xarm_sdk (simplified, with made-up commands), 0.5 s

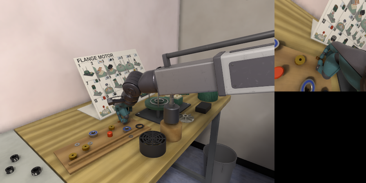R 761 16 824, 2 -1 -100, 88 -47 2, 0, tips 17 40 103, 19 60 104, 7 33 73, -8 29 67, -17 31 59. Base. Camera 296 500 1194, 58 -74 -33, -80 -60 -4
arm.set_servo_cartesian([760.9, 15.7, 824.4, 179.0, 0.0, 62.2])
arm.set_gripper_position(0)
arm.move_thumb(17.5, 39.7, 103.0)
arm.move_index(19.0, 60.0, 103.9)
arm.move_middle(6.9, 32.6, 72.8)
arm.move_ring(-7.8, 28.9, 66.6)
arm.move_little(-17.1, 31.3, 59.0)
base.move(0.0, 0.0, 0.0)

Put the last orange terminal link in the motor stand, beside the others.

arm.set_servo_cartesian([772.3, -36.5, 884.4, 178.9, 0.0, 65.2])
arm.move_thumb(18.2, 41.9, 102.1)
arm.move_index(19.4, 57.3, 102.7)
arm.move_ring(-8.3, 29.3, 64.3)
arm.move_little(-16.6, 31.4, 59.7)
base.move(-0.1, 0.2, 0.0)
